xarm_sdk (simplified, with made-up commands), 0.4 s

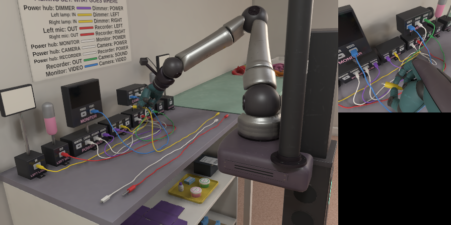R 549 25 184, 37 51 -78, 66 -73 -16, 0, tips 17 35 106, 19 57 108, 7 45 63, -10 44 56, -22 42 51. Base. Camera -188 905 519, 53 -80 -30, -84 -54 -5
arm.set_servo_cartesian([549.0, 24.9, 183.7, -168.3, -37.4, 35.1])
arm.set_gripper_position(3)
arm.move_thumb(17.3, 35.2, 106.1)
arm.move_index(18.5, 56.5, 107.8)
arm.move_middle(6.7, 44.7, 62.8)
arm.move_ring(-9.8, 43.5, 55.5)
arm.move_little(-22.0, 41.9, 50.8)
base.move(0.0, 0.0, 0.0)

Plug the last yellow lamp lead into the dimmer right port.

arm.set_servo_cartesian([590.2, -90.6, 171.5, -168.1, -34.4, 17.3])
arm.set_gripper_position(0)
arm.move_thumb(17.7, 41.2, 103.2)
arm.move_index(19.5, 51.3, 104.9)
arm.move_middle(6.7, 44.5, 62.6)
arm.move_ring(-9.9, 43.7, 55.4)
arm.move_little(-21.5, 41.7, 51.3)
